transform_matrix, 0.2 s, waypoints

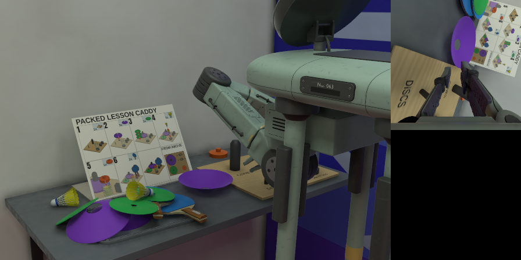R 566 -201 110, 72 35 -59, 51 30 81, 22. Base. Camera -532 885 643, 77 -59 -26, -61 -80 0
matrix: -0.464 0.509 0.725 0.566 0.885 0.304 0.353 -0.201 -0.040 0.805 -0.592 0.110; gripper: 0.022
base: 0.000 0.000 0.000

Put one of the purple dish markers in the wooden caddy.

matrix: -0.478 0.465 0.745 0.555 0.878 0.265 0.398 -0.181 -0.012 0.845 -0.535 0.096
